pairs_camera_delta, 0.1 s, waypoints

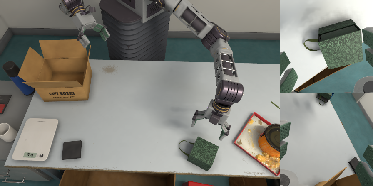R -199 -242 956, 53 84 5, -62 43 -65, 112. L 295 160 883, -11 72 69, 87 41 -29, 112. Camera 968, -1 -57 -82

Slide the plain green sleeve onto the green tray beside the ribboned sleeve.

R: position x=+0 y=+1 z=+0 rotation rx=-0.2 ry=+0.0 rz=+0.2 | L: position x=-2 y=-12 z=-2 rotation rx=+0.7 ry=-0.3 rz=+0.1
